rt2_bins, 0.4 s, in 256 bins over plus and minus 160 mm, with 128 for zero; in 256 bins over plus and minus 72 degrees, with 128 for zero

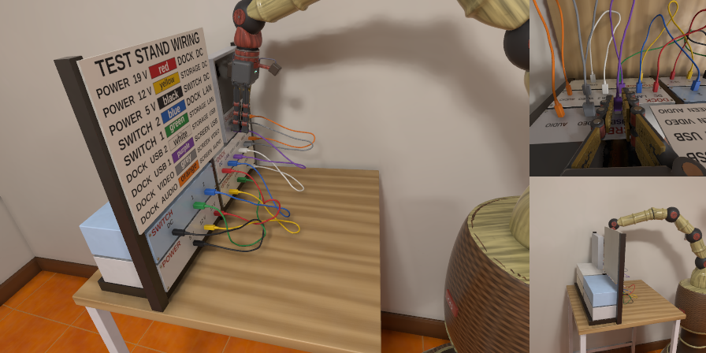R 703 -316 230, 20 1 -98, 16 99 4, 15. Base. Camera 515 573 549, 14 -87 -48, -99 -10 -10

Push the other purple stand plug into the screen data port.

0 133 127 129 128 128 128 255 128 128 128
